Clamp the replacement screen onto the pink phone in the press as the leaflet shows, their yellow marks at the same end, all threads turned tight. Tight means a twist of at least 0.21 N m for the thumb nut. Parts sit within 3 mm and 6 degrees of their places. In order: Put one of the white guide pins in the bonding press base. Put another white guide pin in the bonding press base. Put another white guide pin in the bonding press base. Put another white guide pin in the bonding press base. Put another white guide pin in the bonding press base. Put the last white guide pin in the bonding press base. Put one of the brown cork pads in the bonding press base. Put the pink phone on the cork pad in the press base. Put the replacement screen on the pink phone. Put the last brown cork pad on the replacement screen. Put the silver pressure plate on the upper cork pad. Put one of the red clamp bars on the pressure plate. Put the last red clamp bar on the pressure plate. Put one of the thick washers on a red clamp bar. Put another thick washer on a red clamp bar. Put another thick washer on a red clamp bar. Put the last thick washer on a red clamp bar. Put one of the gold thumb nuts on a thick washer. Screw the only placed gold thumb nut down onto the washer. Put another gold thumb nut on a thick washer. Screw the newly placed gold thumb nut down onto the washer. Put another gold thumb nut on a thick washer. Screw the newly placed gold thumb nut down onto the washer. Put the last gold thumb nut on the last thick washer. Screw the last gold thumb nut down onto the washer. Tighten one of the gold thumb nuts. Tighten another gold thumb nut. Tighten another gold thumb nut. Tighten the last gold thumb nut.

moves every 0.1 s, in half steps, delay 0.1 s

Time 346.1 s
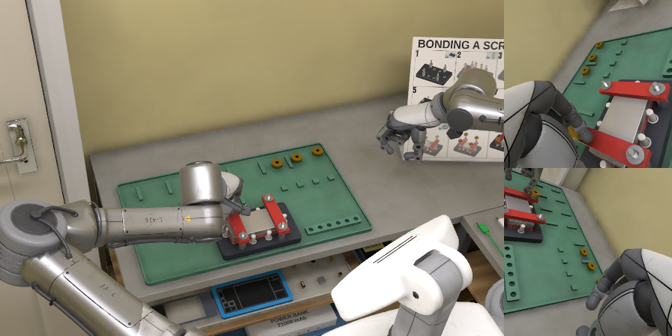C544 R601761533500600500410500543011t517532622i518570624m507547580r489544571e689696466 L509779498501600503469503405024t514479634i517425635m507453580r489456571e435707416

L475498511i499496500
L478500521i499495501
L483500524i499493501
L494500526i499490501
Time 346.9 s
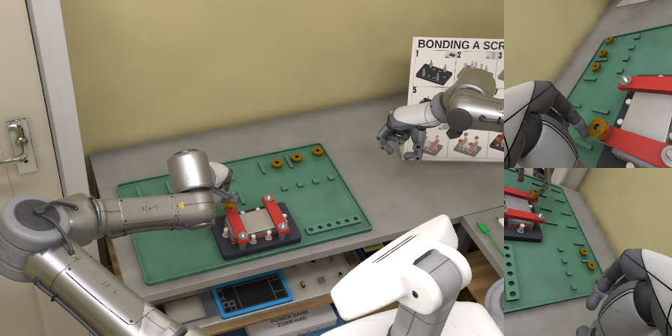C544 R601761533500600500410500543011t517532622i518570624m507547580r489544571e689696466 L504779505501600502469502405029t514479634i515415635m507453580r489456571e436705417

L501498496500500500500i501503500
L500500497i501505500
Rt499497503i499505504 Li501506500
Rt497486510i498518511 Li501506500
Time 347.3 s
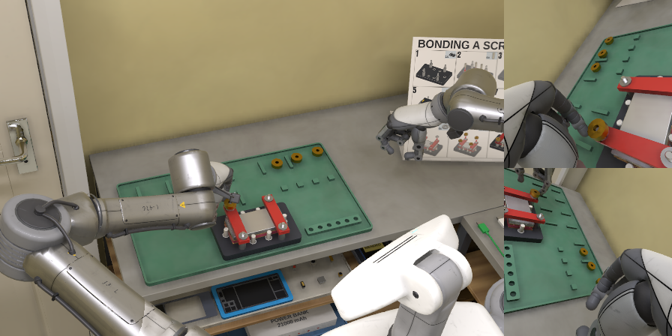C544 R601761533500600500410500543011t517532623i518570624m507547580r489544571e689696466 L504779505501600502470502405029t514479634i516416635m507453580r489456571e436705417

Rt494471512i498532511 Li501506500
Rt494466507i500533504 Li501506500
Rt496474500
Ri501508498 Li501506500
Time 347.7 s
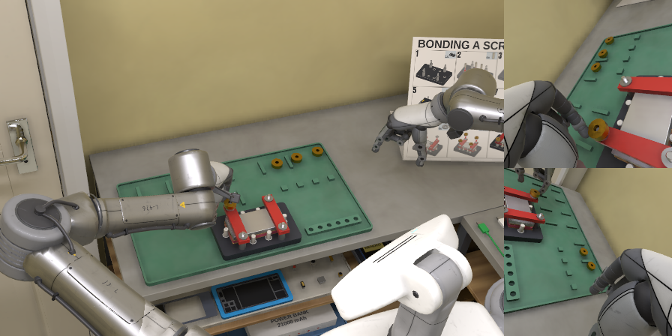C544 R601761533500600500410500543067t510495635i516610635m507547580r489544571e689696466 L504779505501600502470502405028t514479634i516418636m507453580r489456571e436706417

Rt499494498
L501498496i501505499
Rt500499500i500501500
hold
R501490496 L500496497
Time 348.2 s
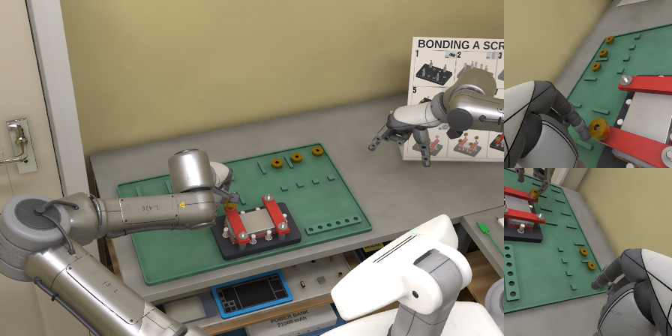C544 R601761533500600500410500543074t509490633i516612634m507547580r489544571e689696466 L504779505501600502470502405026t514479634i516421635m507453580r489456571e436706417

R503478497 L496494502i501502500
R514466499 L495488503
R534464499 L496478502i500499500
R550476499 L497470503i499497500
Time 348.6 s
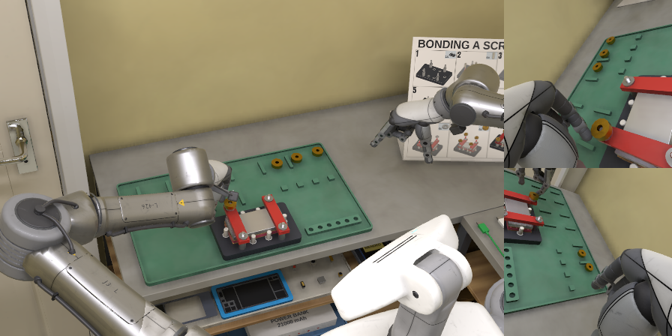C544 R602757533500600500410500543074t509490633i516612634m507547580r489544571e690695465 L503778506501600502470502405025t514479634i517423635m507453580r489456571e436705417

R558502499 L505470509500498500500
R548524501 L516476521500492500500t501496500i500502500
R526534500 L530484540500482500500t501490498i501509499m500500499r500500499
R508528499 L541490560500470500500t500499500i500499500m499500500r500501500
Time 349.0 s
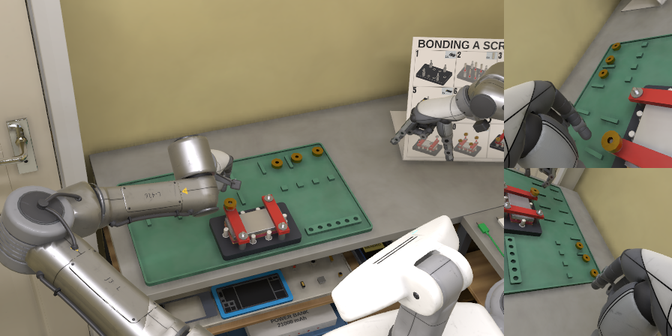C544 R614758534500600500410500543074t509490633i516612634m507547580r489544571e695697459 L505772510501600502474502404023t514477634i517422635m507453580r489456571e440702421

L553496577502462501500t500499500i500499500e575504582
R500500497 L561498586502456501500t499502501i499498501
L567496591502452501500
L570496594502452501500r500499500
